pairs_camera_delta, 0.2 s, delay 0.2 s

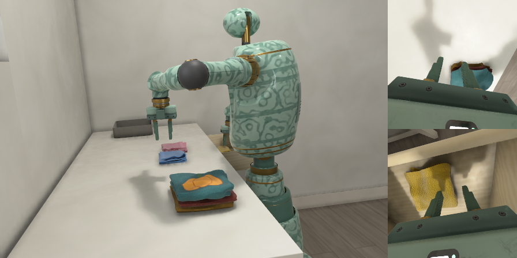R 228 97 2196, -7 98 19, 98 3 19, 44. L -118 30 1300, 6 97 21, 100 -6 -2, 41. Base. Camera 1282, -6 -97 -22

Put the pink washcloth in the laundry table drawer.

R: position x=-6 y=-39 z=-11 rotation rx=+1.0 ry=-3.7 rz=-5.5 | L: position x=+0 y=+0 z=+0 | base forward=+0 left=+0 turn_left=+0.0
